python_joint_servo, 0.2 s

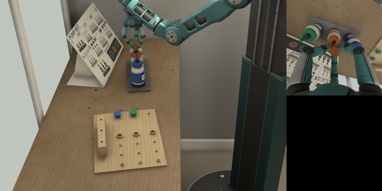R joints 65 44 74 -38 -98 -126, 245 -512 190, -3 1 -100, 66 75 -1, 22, tips 0 -19 151, 17 10 152, -17 10 151. Torso joints 779. Base. Camera 1084 1072 1094, -40 -73 -56, -86 51 -5
arm.servo_j([1.129, 0.764, 1.284, -0.657, -1.711, -2.194])
arm.gripper.move(0.022)
arm.move_thumb(0.000, -0.019, 0.151)
arm.move_index(0.017, 0.010, 0.152)
arm.move_middle(-0.017, 0.010, 0.151)
torso.move(0.779)
base.move(0.000, 0.000, 0.000)

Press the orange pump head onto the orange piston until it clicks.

arm.servo_j([1.129, 0.762, 1.277, -0.657, -1.704, -2.189])
arm.gripper.move(0.007)
arm.move_thumb(0.000, -0.004, 0.144)
arm.move_index(-0.003, -0.002, 0.139)
arm.move_middle(0.002, -0.001, 0.139)
